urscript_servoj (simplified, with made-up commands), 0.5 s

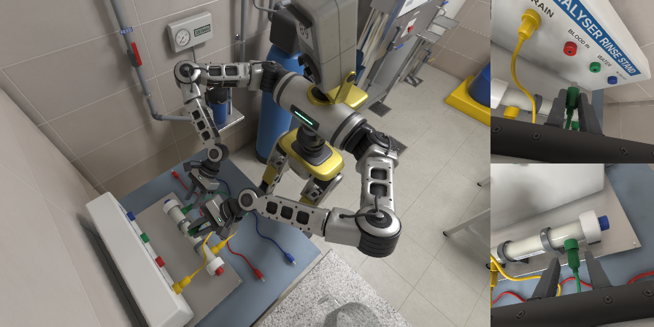R joints 98 35 -123 115 -148 58 111, 511 -113 86, 70 10 -71, 0 -99 -14, 39. L joints 105 30 -113 103 -133 41 113, 575 29 200, 70 -37 -61, 0 -86 52, 19. Torso joints 455. Base. Camera 653 303 911, -40 -42 -82, -76 65 4
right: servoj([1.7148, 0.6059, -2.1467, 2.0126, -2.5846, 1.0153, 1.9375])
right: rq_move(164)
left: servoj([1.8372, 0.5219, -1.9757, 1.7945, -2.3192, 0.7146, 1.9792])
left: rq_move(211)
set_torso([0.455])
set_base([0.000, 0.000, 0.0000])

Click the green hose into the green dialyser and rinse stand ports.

right: servoj([1.8584, 0.6260, -2.1090, 2.1724, -2.3809, 1.3104, 2.0418])
left: servoj([1.7930, 0.3677, -1.9658, 1.6414, -2.3105, 0.7091, 1.9969])
left: rq_move(255)
set_torso([0.453])
set_base([0.000, 0.000, -0.0001])
